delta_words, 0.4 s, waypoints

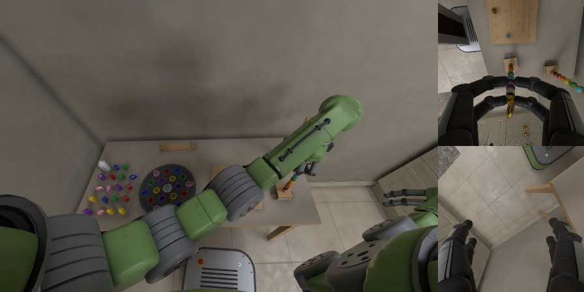R 645 596 157, 0 100 0, -83 0 56, 126, tips 18 -74 147, 18 74 147, -18 74 147, -18 -74 147. L 283 539 304, 0 100 0, 16 0 99, 6, tips 18 11 130, 18 -11 131, -18 -13 132, -18 12 131. Base. Camera 815, 0 81 58, 100 0 0

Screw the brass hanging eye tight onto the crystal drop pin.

R right 0 L right 10 away 13 cw 53 open 1t500500500i500500500m500506497r500495497 B500500500
